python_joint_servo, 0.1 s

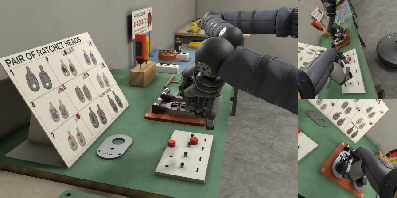R joints 86 38 -92 126 49 -97 102, 477 -118 74, 0 0 -100, 96 -27 0, 23, tips 15 21 124, 15 74 125, 6 43 74, -10 41 66, -22 39 59. L joints 73 49 -67 96 109 -78 -52, 501 160 103, -1 0 -100, 10 100 0, 5, tips 18 -33 106, 18 -62 108, 7 -44 74, -10 -40 66, -22 -39 59. Torso joints 680. Base. Camera 681 778 422, -6 -93 -37, -100 6 0
right.servo_j([1.494, 0.664, -1.597, 2.197, 0.850, -1.696, 1.777])
right.gripper.move(0.023)
right.move_thumb(0.015, 0.021, 0.124)
right.move_index(0.015, 0.074, 0.125)
right.move_middle(0.006, 0.043, 0.074)
right.move_ring(-0.010, 0.041, 0.066)
right.move_little(-0.022, 0.039, 0.059)
left.servo_j([1.279, 0.850, -1.168, 1.675, 1.905, -1.360, -0.902])
left.gripper.move(0.005)
left.move_thumb(0.018, -0.033, 0.106)
left.move_index(0.018, -0.062, 0.108)
left.move_middle(0.007, -0.044, 0.074)
left.move_ring(-0.010, -0.040, 0.066)
left.move_little(-0.022, -0.039, 0.059)
torso.move(0.680)
base.move(0.000, 0.000, 0.000)

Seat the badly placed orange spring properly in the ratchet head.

right.servo_j([1.481, 0.663, -1.606, 2.194, 0.833, -1.689, 1.781])
right.move_middle(0.006, 0.044, 0.075)
right.move_little(-0.021, 0.039, 0.059)
left.move_thumb(0.018, -0.032, 0.107)
